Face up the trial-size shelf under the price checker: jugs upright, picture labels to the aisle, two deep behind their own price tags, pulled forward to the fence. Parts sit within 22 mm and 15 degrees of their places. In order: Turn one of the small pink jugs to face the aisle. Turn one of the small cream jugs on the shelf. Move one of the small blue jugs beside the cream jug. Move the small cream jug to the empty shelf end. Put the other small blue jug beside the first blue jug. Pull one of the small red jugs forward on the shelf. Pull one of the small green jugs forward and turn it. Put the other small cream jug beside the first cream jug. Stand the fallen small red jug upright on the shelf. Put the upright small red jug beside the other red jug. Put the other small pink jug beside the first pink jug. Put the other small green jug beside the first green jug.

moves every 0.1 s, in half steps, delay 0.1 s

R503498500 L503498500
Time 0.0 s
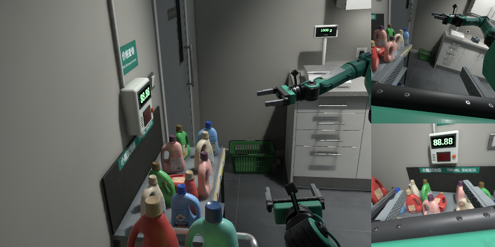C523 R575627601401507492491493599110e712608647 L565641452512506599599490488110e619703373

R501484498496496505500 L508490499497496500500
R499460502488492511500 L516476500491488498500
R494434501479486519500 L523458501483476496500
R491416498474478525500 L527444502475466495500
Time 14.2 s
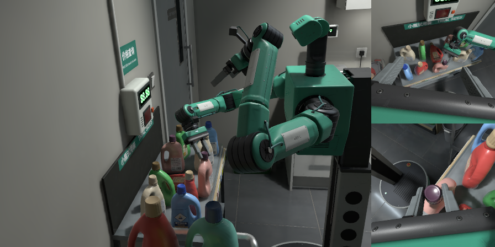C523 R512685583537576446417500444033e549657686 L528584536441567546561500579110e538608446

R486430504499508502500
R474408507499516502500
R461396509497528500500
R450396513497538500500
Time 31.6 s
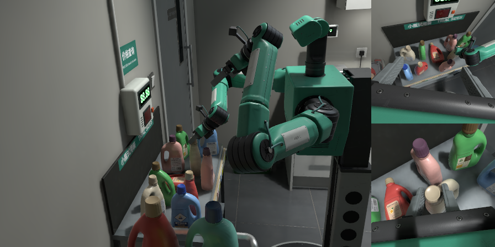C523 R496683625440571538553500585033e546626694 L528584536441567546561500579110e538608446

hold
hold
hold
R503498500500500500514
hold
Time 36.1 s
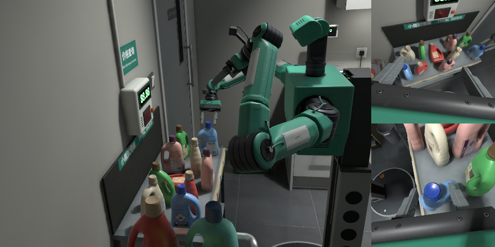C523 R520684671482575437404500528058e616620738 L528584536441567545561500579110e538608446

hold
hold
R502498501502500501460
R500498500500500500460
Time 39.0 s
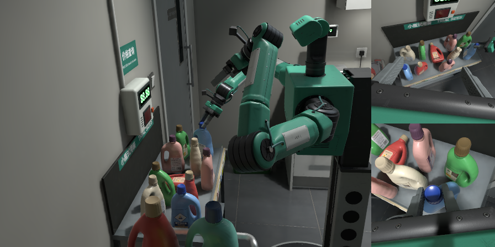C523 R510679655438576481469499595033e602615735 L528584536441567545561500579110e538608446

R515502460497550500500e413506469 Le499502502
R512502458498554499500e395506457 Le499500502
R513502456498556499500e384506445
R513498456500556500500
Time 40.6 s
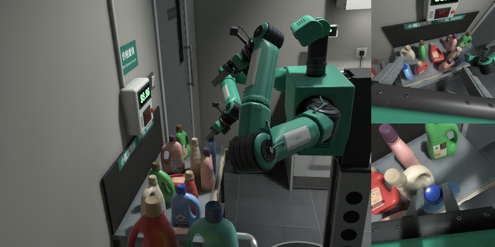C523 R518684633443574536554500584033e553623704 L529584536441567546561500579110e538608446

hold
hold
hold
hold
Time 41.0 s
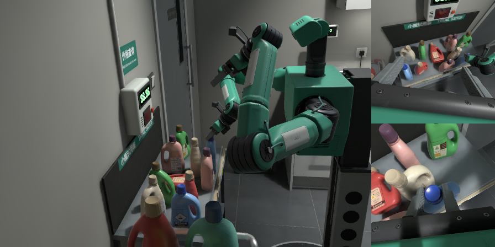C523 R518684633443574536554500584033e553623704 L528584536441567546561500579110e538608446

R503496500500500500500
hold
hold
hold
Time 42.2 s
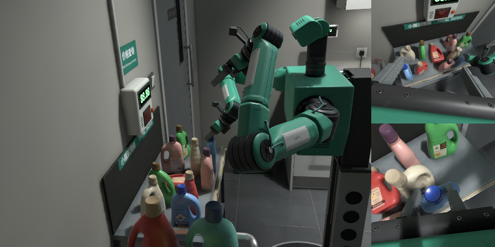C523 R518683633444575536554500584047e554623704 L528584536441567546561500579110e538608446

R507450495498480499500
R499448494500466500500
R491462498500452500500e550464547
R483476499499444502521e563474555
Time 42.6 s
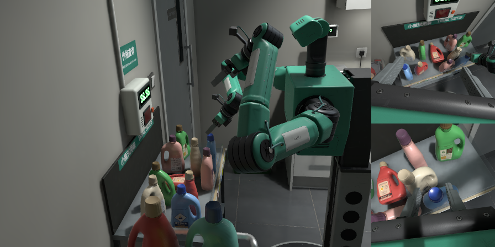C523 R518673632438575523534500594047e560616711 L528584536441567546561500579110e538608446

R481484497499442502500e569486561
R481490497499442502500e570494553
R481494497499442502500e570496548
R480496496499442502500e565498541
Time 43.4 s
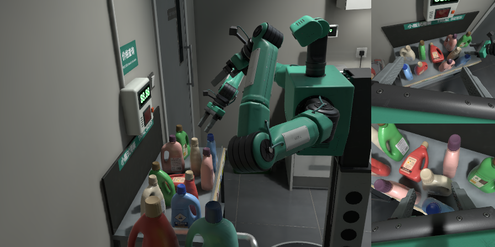C523 R510672631440576474459499591068e582613727 L528584536441567545561500579110e538608446

R484502494499458502500e509490502
R488502493499466502500e498490496
R494502492500474500500
R497500495500482500500
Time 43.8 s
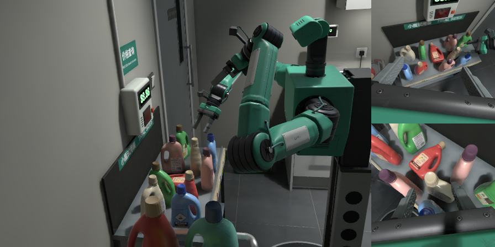C523 R506673629451576456433500575068e585610728 L528584536441567545561500579110e538608446

hold
hold
hold
R492516485
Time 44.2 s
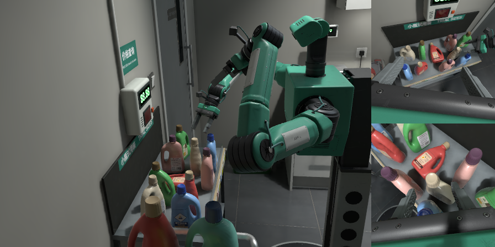C523 R506673629453576455431500572068e585610728 L528584536441567545561500579110e538608446

R479532472500500500490
R471544466
R470544470
R478536476
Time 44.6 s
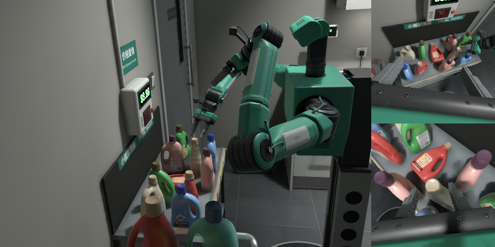C523 R500681623453576454431500572058e576614723 L528584536441567545561500579110e538608446

R486526483
R494514492
hold
hold
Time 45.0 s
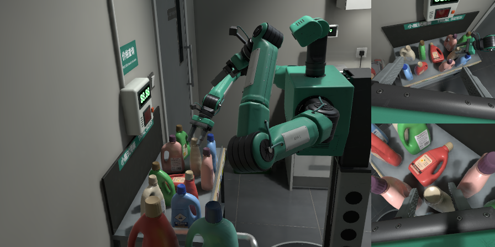C523 R498685621453576455431500572058e572617721 L528584536441567545561500579110e538608446

R503498500500500500460
R503498500500500500460
R503498500500500500460
R502498501500500500490
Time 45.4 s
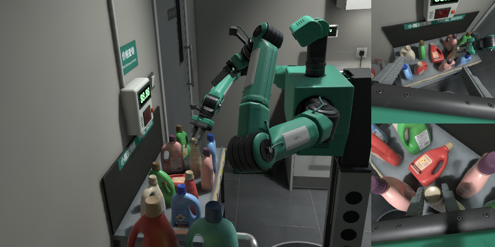C523 R498685621453576455431500572033e572617721 L528584536441567545561500579110e538608446

R502498501500500500490
R502498501500500500490
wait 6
R503498503
Re498494499
hold
hold
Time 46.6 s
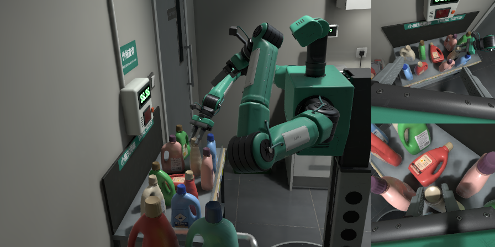C523 R498685621453575454430500572033e573616721 L528584536441567545561500579110e538608446

hold
R502486510500502500500
R503474521500504500500
R504466545500506503500
R506466570500510503500e554484529
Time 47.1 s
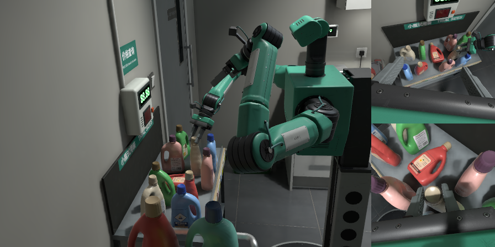C523 R498684623453576455432501573033e574615722 L528584536441567546561500579110e538608446

R511476596502514501500e575488542
R515482609502514501500e586496543
R527490611499516502500e596504541
R540494609499516502500e604510538
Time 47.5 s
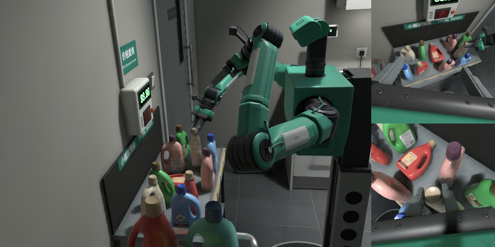C523 R500679641449576460438500578033e589613730 L528584536441567546561500579110e538608446

R555496596500518500500e610516534
R567496582502518501500e608518527 Le499500502
R577502554500516500500e601520519
R577508533500512500500e585520511
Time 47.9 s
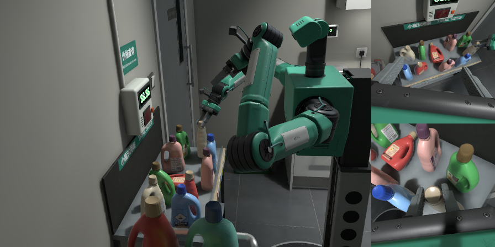C523 R510679661444575466448500586033e612616737 L528584537441567545561500579110e537608446

R563514509500508500500
R548518496
R528522492
R512520495
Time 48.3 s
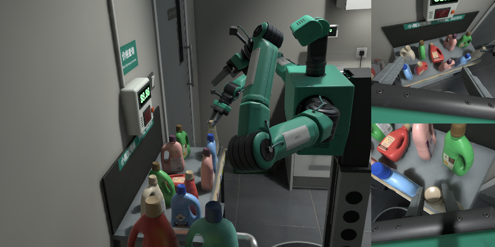C523 R524683665441575469454500589033e627620739 L528584536441567545561500579110e538608446

R504510498
R504502498501500498500
R504502501
hold
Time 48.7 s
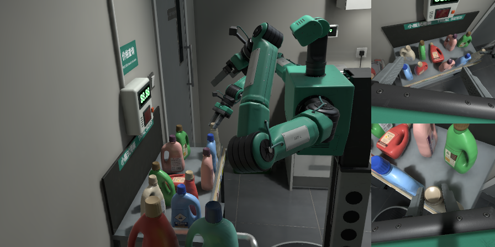C523 R524685664441575470454499589033e626620739 L528584536441567545561500579110e538608446

R503496500500500500500
hold
hold
R503496500
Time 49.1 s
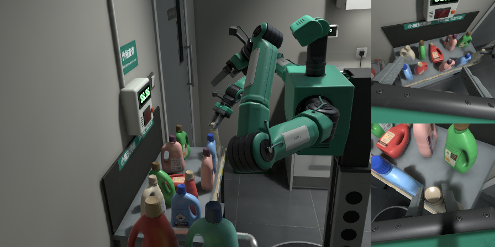C523 R524685665441575470453500589033e626620739 L528584536441567545561500579110e537608446

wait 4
R503496500500500500514
R501498498
hold
hold
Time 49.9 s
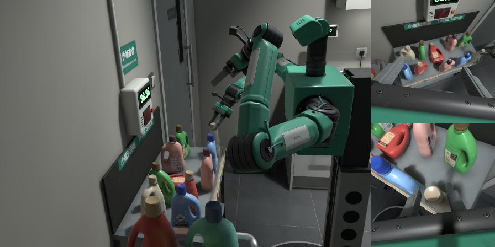C523 R524684665441575469453500589047e626620739 L528584536441567545561500579110e537608446

hold
R507488501
R512470505
R511450491500502500500
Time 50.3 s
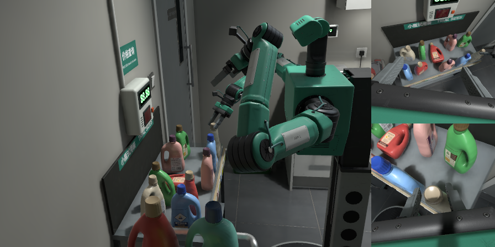C523 R525683665441575470454500589047e627620739 L528584536441567545561500579110e538608446

R504436461
R491442427500504500500
R478460401499504502521
R470474383499504502500e357468477
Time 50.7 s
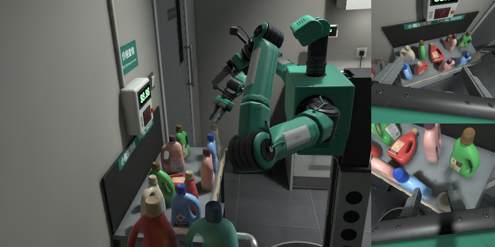C523 R523671652440575471456500590048e616617738 L529584536441567545561500579110e538608446

R467482381499506502500e343470460
R469486381499506504500e343476447
R472488380499506504500
R472492380497506503500
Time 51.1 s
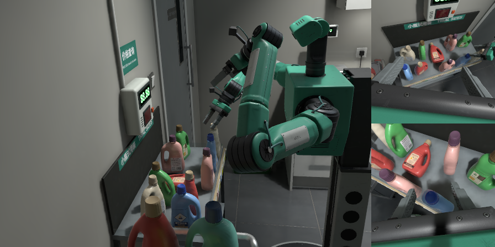C523 R517669631438573473459499591068e592612732 L528584536441567545561500579110e537608446

R472496380497506503500e360502406
R475500380499506504500e369502398
R477500381499506504500e382504391
R478502380497508503500e391510380
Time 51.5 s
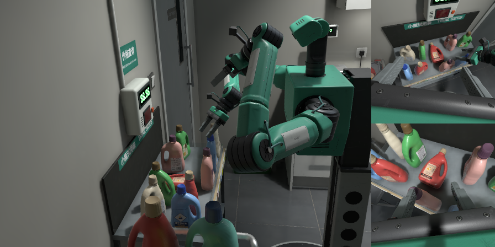C523 R510668602435571475464500593068e557612707 L528584536441567545561500579110e537608446

R478502380497510503500e404514378
R478500383499510504500e418514374
R478504383499508504500e430516369
R478500383499510504500e441512368
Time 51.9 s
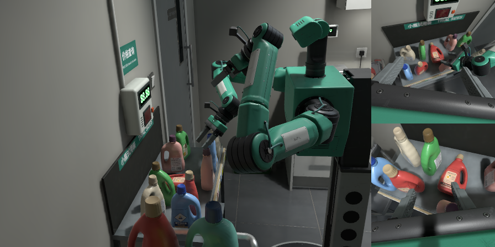C523 R505669580432570479470500595068e542614687 L528584536441567545561500579110e537608446

R481504382499510504500e452514371
R484506382499510504500e463516367
R485506383499510504500e474514369
R486510386499510502500
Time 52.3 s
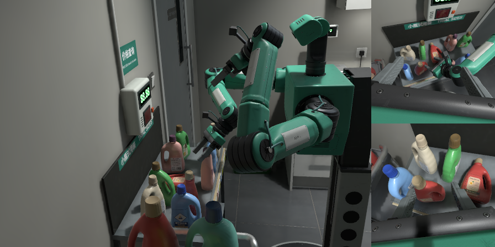C523 R501670555428568483477499597068e531617659 L528584536441567545561500579110e538608446

R482508391497508503500
R483508405499506504500
R486510418500506503500
R486508436499504502500
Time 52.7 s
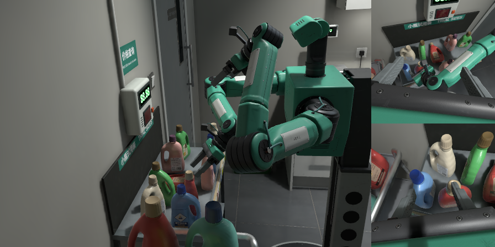C523 R497673533426566487483499598068e529621634 L528584536441567546561500579110e537608446

R486506452499502502500
R491504474
R496500492
R502498501
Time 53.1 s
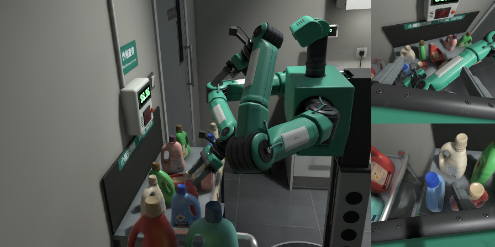C523 R495674523426566489484500599068e531623622 L528584536441567546561500579110e537608447

hold
hold
R490506499
R471518494499500502490
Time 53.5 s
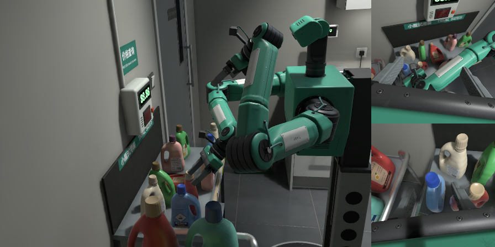C523 R495674523425566488484500599068e531623622 L528584536441567546561500579110e537608446

R455530491
R452536491e504518480
R460534495500500500500
R471524497
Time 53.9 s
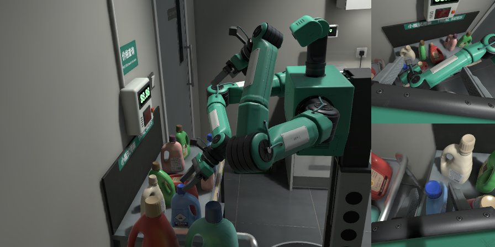C523 R485681521425565488484500599058e531626620 L528584536441567545561500579110e537608446

R486516498
hold
hold
R503496503500500500460
